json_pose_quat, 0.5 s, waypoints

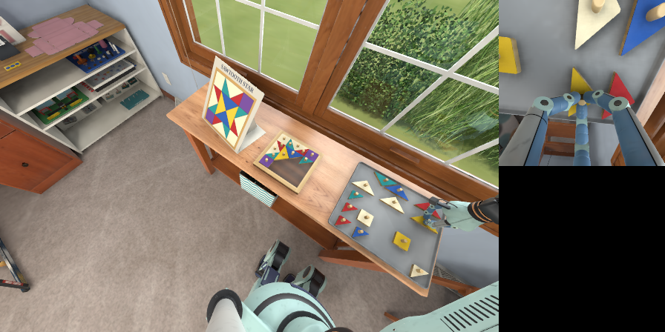R 518 -243 32, -1 0 -100, 92 -39 -1, 7, tips 0 -11 146, 10 6 146, -10 6 146. Base. Camera 33 247 689, 35 27 -90, 60 -80 0
{"arm": {"position": [0.518, -0.243, 0.032], "rotation": [0.002, -0.834, -0.551, 0.006], "gripper": 0.007, "thumb": [0.000, -0.011, 0.146], "index": [0.010, 0.006, 0.146], "middle": [-0.010, 0.006, 0.146]}, "base": [0.000, 0.000, 0.000]}

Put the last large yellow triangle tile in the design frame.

{"arm": {"position": [0.514, -0.219, 0.081], "rotation": [0.001, -0.815, -0.580, 0.005], "gripper": 0.000, "thumb": [0.000, -0.006, 0.143], "index": [0.001, 0.000, 0.141], "middle": [-0.001, 0.001, 0.141]}}
